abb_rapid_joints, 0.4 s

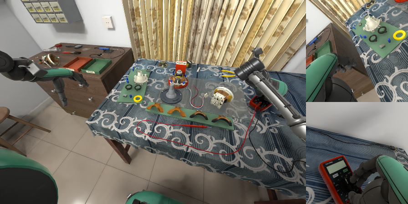R joints 65 22 -44 71 -6 -111 123, 663 -309 85, 38 -22 -90, -21 -97 15, 15, tips 15 32 124, 24 62 125, 6 62 125, -10 40 64, -21 39 58. L joints -4 48 48 126 63 -94 2, 400 451 171, 0 0 -100, -100 0 0, 96, tips 15 12 123, 21 -106 124, 4 -106 125, -13 -107 122, -28 -104 102. Torso joints 178. Base. Head 18 36. Camera 173 27 470, 63 25 -74, 30 -95 -7
T_ROB_R: MoveAbsJ [65.1,21.6,-44.4,71.1,-5.8,-110.9,123.0], vmax, fine, tool0;
T_ROB_R: g_MoveTo 15.2;
T_ROB_R: Set_thumb [14.6,31.9,123.8];
T_ROB_R: Set_index [24.3,62.1,125.3];
T_ROB_R: Set_middle [6.3,62.0,124.9];
T_ROB_R: Set_ring [-10.0,39.8,64.3];
T_ROB_R: Set_little [-21.4,39.0,58.1];
T_ROB_L: MoveAbsJ [-3.9,47.6,47.8,126.4,63.3,-94.3,2.1], vmax, fine, tool0;
T_ROB_L: g_MoveTo 96.0;
T_ROB_L: Set_thumb [15.0,12.0,123.1];
T_ROB_L: Set_index [21.1,-105.7,124.2];
T_ROB_L: Set_middle [4.0,-106.2,125.3];
T_ROB_L: Set_ring [-12.6,-106.9,121.5];
T_ROB_L: Set_little [-28.1,-104.4,102.2];
Set_torso [177.5];
Set_base [0.0,0.0,0.0];
Set_head [18.0,35.9];

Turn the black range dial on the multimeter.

T_ROB_R: MoveAbsJ [59.6,14.8,-30.0,77.6,-22.1,-114.6,111.0], vmax, fine, tool0;
T_ROB_R: g_MoveTo 17.4;
T_ROB_R: Set_thumb [14.9,30.9,124.3];
T_ROB_R: Set_index [23.3,63.1,125.3];
T_ROB_R: Set_middle [6.2,62.5,125.4];
T_ROB_R: Set_ring [-10.1,40.1,65.4];
T_ROB_R: Set_little [-21.4,39.3,59.6];
T_ROB_L: MoveAbsJ [-4.0,47.6,47.7,126.4,63.2,-94.2,2.2], vmax, fine, tool0;
Set_base [-0.1,0.1,0.0];
